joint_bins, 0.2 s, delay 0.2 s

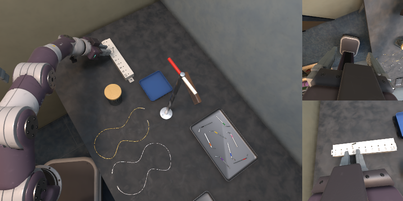R joints 4 59 42 31 -64 38 103, 648 -354 76, 36 -58 -73, -85 -53 0, 22. L joints -29 23 5 100 0 52 29, 414 -3 288, 0 0 -100, 0 -100 0, 94. Torso joints 759. Base. Camera 75 -480 922, 34 -8 -94, -8 -100 5

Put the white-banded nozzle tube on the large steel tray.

130 139 119 123 131 128 123 60 128 128 128 128 128 128 128 255 128 128 128 128
